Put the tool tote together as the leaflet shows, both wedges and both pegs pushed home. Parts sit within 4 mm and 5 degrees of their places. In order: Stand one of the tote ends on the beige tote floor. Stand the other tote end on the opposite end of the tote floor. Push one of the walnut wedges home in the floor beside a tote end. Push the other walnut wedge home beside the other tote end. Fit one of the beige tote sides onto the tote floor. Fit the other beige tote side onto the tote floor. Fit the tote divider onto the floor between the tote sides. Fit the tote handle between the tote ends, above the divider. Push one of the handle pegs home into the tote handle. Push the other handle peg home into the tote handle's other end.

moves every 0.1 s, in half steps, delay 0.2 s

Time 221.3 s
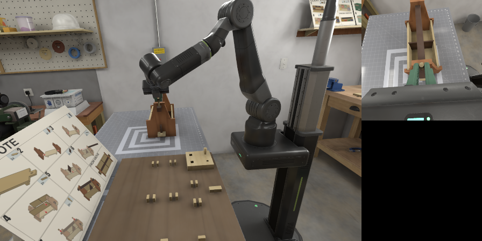C522 R469560469496574567600500505013e551476446

R502504501
R500510500
R500516500
R503516499
R504516500
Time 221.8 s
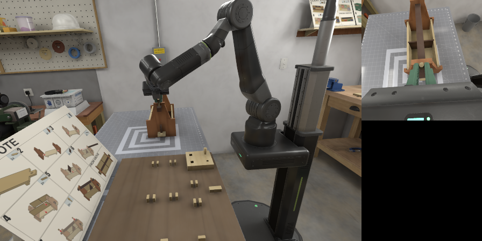C522 R469562469496574567600500505013e550476446

R503516502
R502514501
R502510501
hold
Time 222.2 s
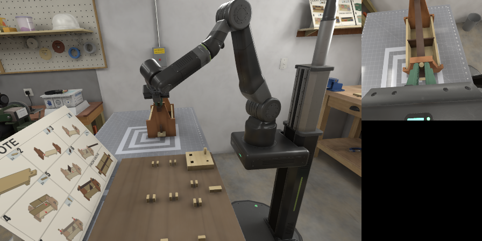C522 R469566469496574567600500505013e549477445

R502504501498500499500
hold
hold
R503504502500500500520
